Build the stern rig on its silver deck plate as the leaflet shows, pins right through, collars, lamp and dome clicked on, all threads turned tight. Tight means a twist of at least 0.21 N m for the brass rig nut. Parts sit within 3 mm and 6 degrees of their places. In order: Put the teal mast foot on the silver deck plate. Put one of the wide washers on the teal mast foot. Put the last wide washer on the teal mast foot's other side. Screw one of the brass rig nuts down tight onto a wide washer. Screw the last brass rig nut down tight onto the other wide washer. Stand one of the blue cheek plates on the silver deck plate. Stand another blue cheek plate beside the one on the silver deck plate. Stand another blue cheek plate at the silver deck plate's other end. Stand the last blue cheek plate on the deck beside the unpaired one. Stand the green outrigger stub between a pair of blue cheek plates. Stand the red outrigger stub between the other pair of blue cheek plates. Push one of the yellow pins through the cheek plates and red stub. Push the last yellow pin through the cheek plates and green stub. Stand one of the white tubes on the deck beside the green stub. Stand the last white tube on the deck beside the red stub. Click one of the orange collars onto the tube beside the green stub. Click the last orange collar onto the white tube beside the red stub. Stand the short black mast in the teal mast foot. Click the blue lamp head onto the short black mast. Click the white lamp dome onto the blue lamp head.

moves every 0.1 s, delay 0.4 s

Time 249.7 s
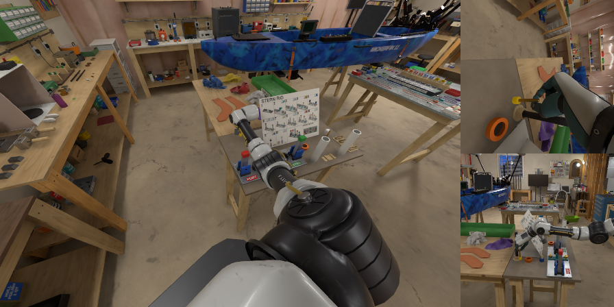C547 R515642439531587539421500562000t515539624i516556625m506545563r490542556l478542551e535601328 E459547

hold
hold
hold
hold
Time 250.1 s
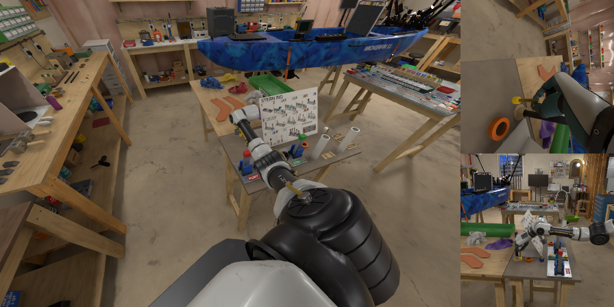C547 R515642439531587539421500562000t515539624i516556625m506545563r490542556l478542551e535601328 E459547

hold
hold
hold
hold
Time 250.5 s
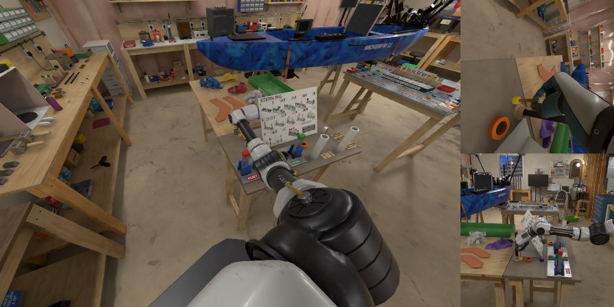C547 R514642439531587539421500562000t515539624i516556625m506545563r490542556l478542551e533601328 E459547

R499499494501503497500
R498500490503506494500
R497503484504509490500
R498504480506512487500
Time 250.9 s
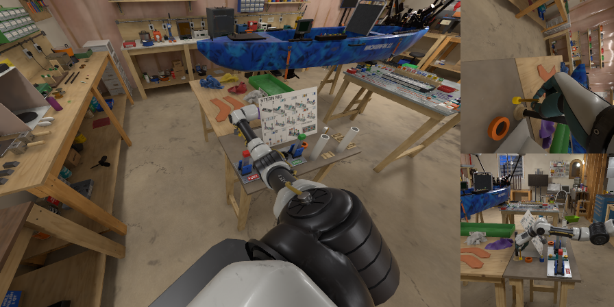C547 R514642439531587539421500562000t515539624i516556625m506545563r490542556l478542551e533601328 E459547

R498507475508515486500
R500508471510517485500
R501510468512518485500
R501511467513518485500
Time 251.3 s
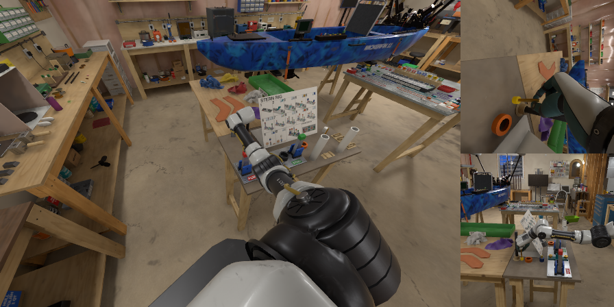C547 R514643436540583539426504567000t515539624i516556625m506545563r490542556l478542551e532605325 E459547

R501512470513516486500
R501511475511512488500
R500512481508508491500
R500512487506505494500
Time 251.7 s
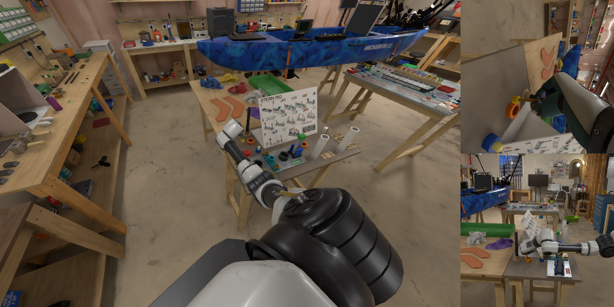C547 R515646426563568537444507583000t515539624i516556625m506545563r490542556l478542551e527615315 E459547

R498509493502503500500
R496506496498501505500
R494503496496500510500
R493504495494500513500
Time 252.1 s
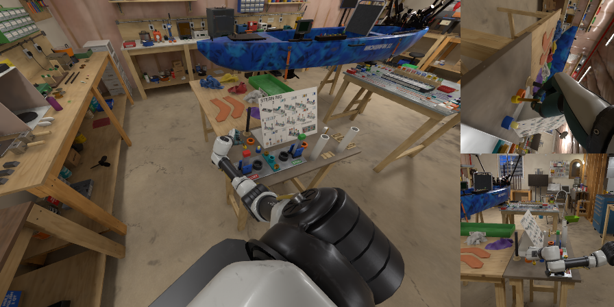C547 R516651415579551533460501592000t515539624i516556625m506545563r490542556l478542551e523621307 E459547

R493503496494500515500
R492502497495500515500t501504499i501496499m500500501
R493503496495500514500t500500501i500499501m500498512r500498510l501497509
R494504496494500514500
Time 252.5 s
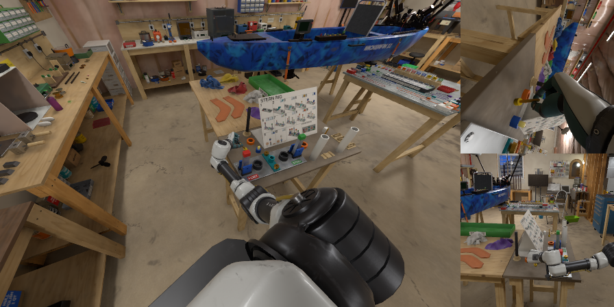C547 R514655413577555531463500593000t514539624i516556625m506545563r490542556l478542551e522621306 E459547

R495504496494500515500t500501501i500497501
R495505497494500515500t500502499i500497499l500500502
R496506497494500514500t501508497i501492497m500501498r500500498l500500498
R498503498496500509500t501509497i501491497m500500497r500500497l501500497
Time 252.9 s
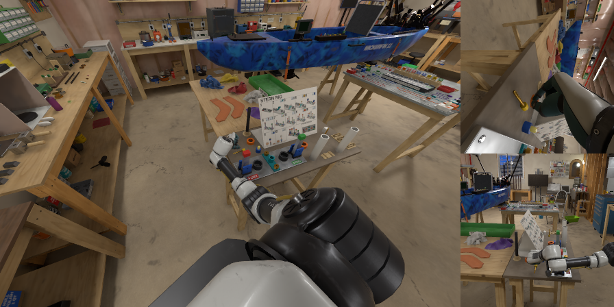C547 R511658412564572526463500593000t515542623i517554625m506544565r490542558l478541552e524621306 E459547

Rt501505499i501496499m500500497
Rm500500497r500500497l501500497
Rm500500497l500500498
R501498499499500503500t500501499i500499499m500500498l500501499
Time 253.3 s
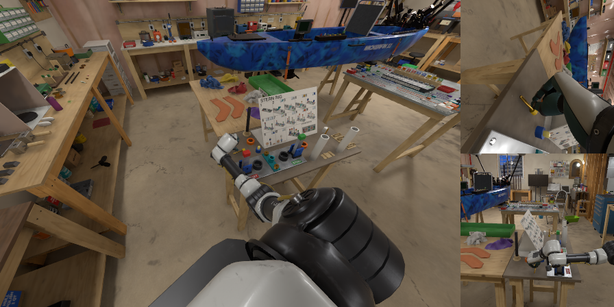C547 R508661411548586519463500593000t515541624i516553625m506543574r490540565l479539559e528621307 E459547

R504497501497500507500t500492500i499508500m500500502r500500502l500500502
R507496502496500510500t500484500i498515500m500500505r500501504l500499502
R507496502496500512500t500484500i498516500m500500502l500500502
R508496501495500512500i499511500m500500502r500500502l500500502
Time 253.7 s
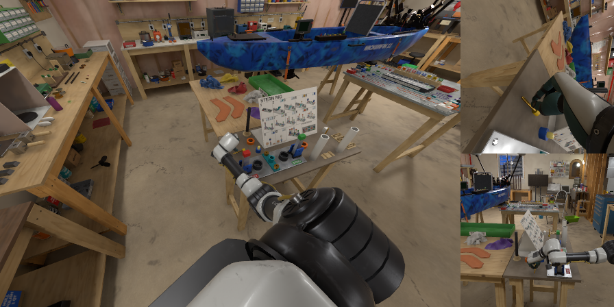C547 R508662411545587518463500593000t515542624i517553626m506544569r490540561l479539555e529621307 E459547

R507496501495500512500m500500502r500499502
R507496502495500512500l500500502
R507497502496500512500
R507496502496500512500
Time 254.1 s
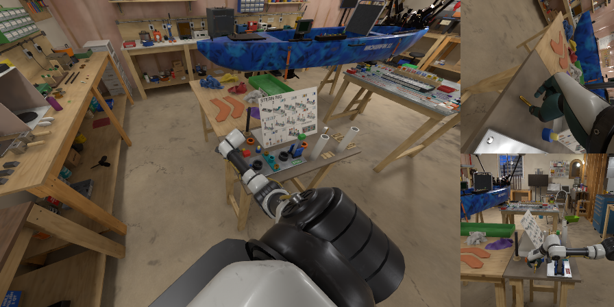C547 R510662412532594513463500593013t515527624i515567625m506544572r490541565l479539557e534619309 E459547

R507497501495500512500
R507497502495500512500
R507497502496500512500
R507497502496500511500
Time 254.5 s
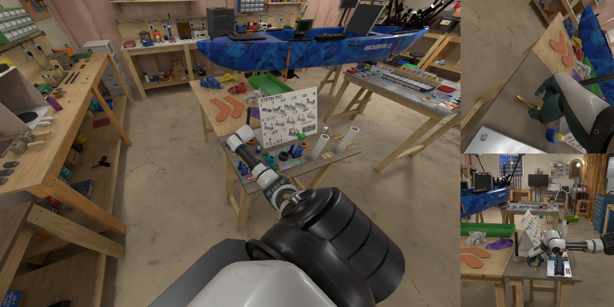C547 R512661413516598506463500593018t515524624i515570626m507543575r491540566l479539560e542616312 E459547

R507497501496500511500
R507497501496500511500
R507498501496500511500
R506498502495500511500
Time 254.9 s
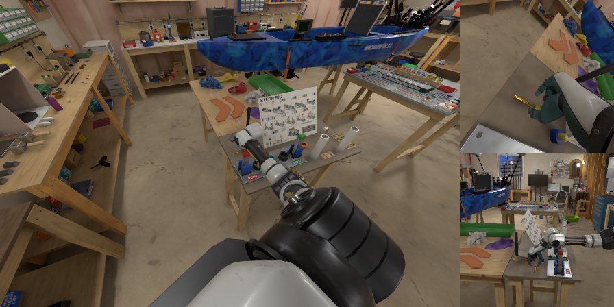C547 R514661413499600500463500593018t515524624i515570626m507543575r491540566l479539560e549612315 E459547

R506497502495500511500
R506497502496500511500
R506497501496500510500
R506498501497501509500
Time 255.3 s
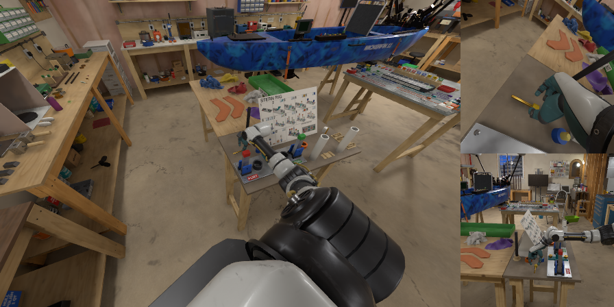C547 R516661414484599494462500593018t515524624i515570626m507543575r491540566l479539560e555608317 E459547

R504498500497500508500
R503498499498500505500
R501497499
hold
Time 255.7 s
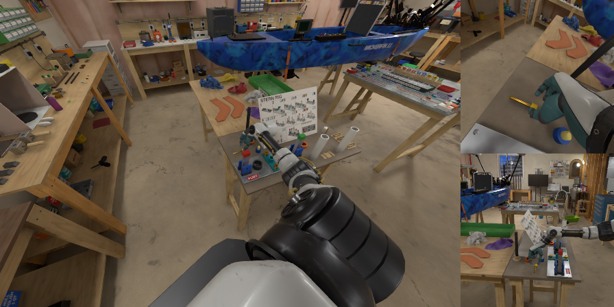C547 R518660415470595488463500593018t515524624i515570626m507543575r491540566l479539560e557604320 E459547

hold
hold
hold
R501505496500502500500
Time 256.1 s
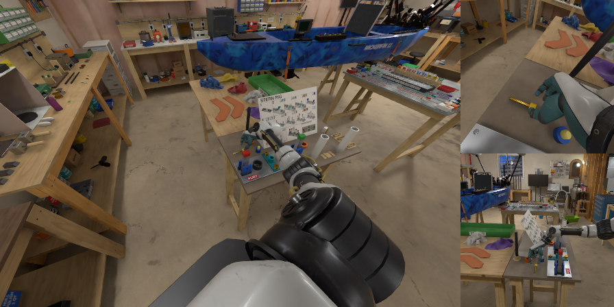C547 R519660415464592486463500593018t515524624i515570626m507543575r491540566l479539560e558602321 E459547

R503511494500504500500
R502514494
R501511497
R499506498
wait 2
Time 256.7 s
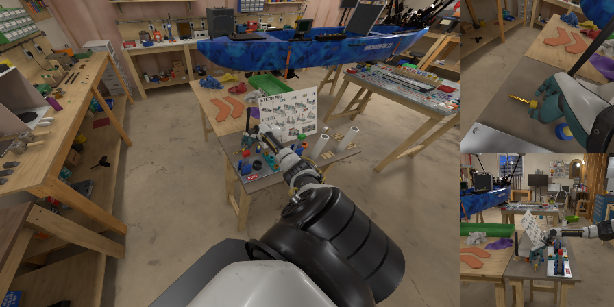C547 R520663414464592487466500594018t515524624i515570626m507543575r491540566l479539560e558603320 E459547

Rt500505500i500495500
hold
Ri500495500
Rt500504500i500495500
Rt500503500i500495500
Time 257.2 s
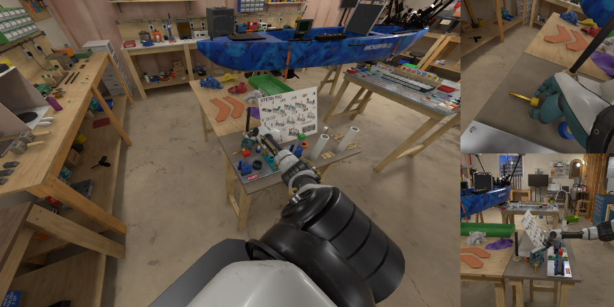C547 R520666414464592487466500594018t515524624i515570626m507543575r491540566l479539560e557604320 E459547

Rt500503500i500495500
Rt500499500i500498500
Rt501504499i501494498m500500499r500500499l500500499
Rt501509498i502490497m500500497r500500497l501500497
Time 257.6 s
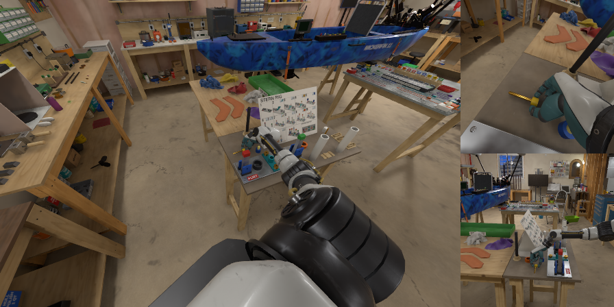C547 R520666414464592487466500594010t515529624i515564626m507543575r491540566l479539560e557604320 E459547

Rt501512496i502489496
Rm500500497r500500497
Rt501512497i501489497m500500497r500500497l501500497
Rm500500497
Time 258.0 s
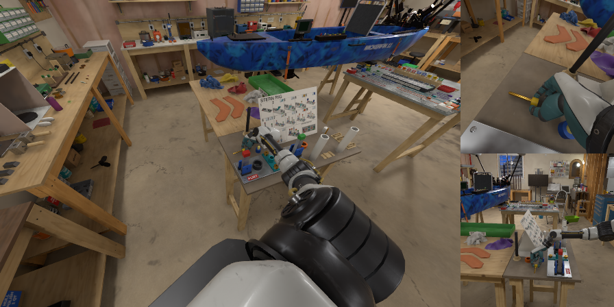C547 R520666414464592487466500594008t515529624i515562626m507543575r491540566l479539560e557604320 E459547

Rm500500497r500500497
Rm500500497r499500497l500500498
hold
R498493498m500500497r500501497l500501498
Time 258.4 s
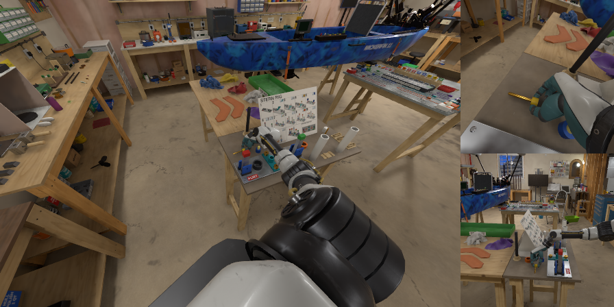C547 R520666414464592487466500594006t515531624i516561625m507544571r491540563l479539556e557604320 E459547

R495486497499500500500
R487483493496501499500m500500497r500501498l500501499
R474485486493503497500
R461489477491506495500
R451490469491508493500m500501498r499501499l500501499
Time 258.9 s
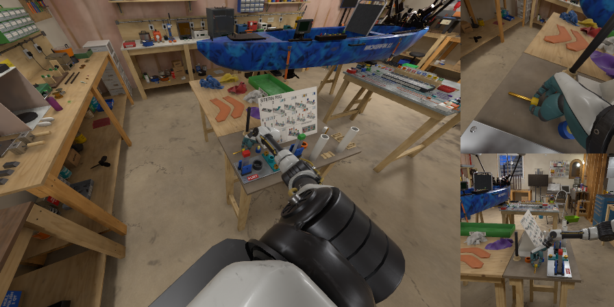C547 R520666414464592487466500594006t515531624i515561626m507544567r490540559l479539553e557604320 E459547

R449490461492512491500
R451488454495516491500
R458487447499521492500r500502499
R470485441502526495500
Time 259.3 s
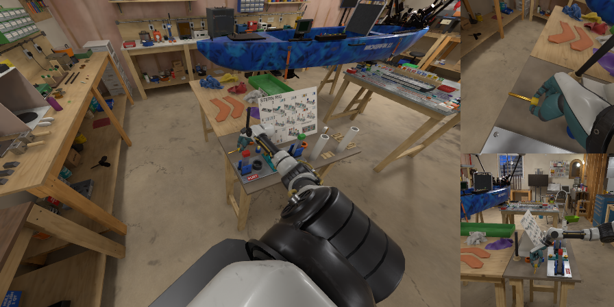C547 R510661409466592480470509595006t515531624i515561626m507544564r490540557l479540552e556607317 E459547

R485485436504530497500
R502487434504532499500
R518491436504532501500
R532494440504532501500
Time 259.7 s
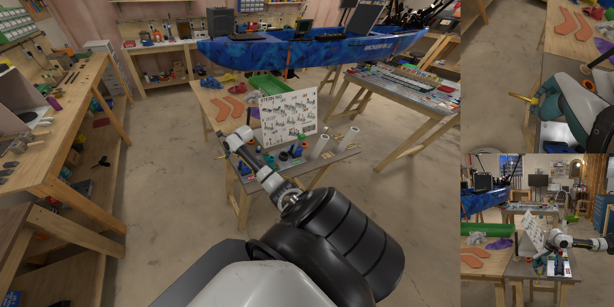C547 R492657392473594480493518598007t515531624i515561626m507545562r490542556l478541551e546619306 E459547

R543498446504532501500
R550501453504533500500
R553502463505532500500
R553503473508530500500
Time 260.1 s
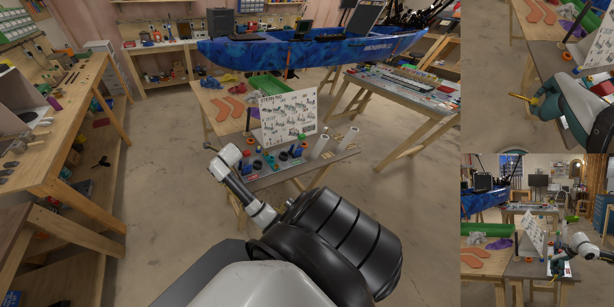C547 R491651367469595499536512593007t515531624i515561626m507545562r490543556l478541551e540631282 E459547

R547503486510526500500
R538503497511522500500
R526503506509517501500
R515505510507511501500
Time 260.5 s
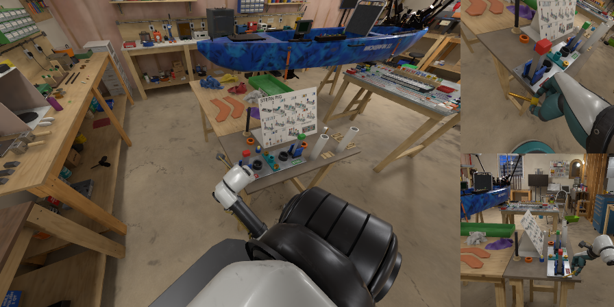C547 R510651349472594520573508568007t515531624i515561626m507545562r490543556l478541551e548632260 E459547

R506505509504506500500
hold
hold
R498499500
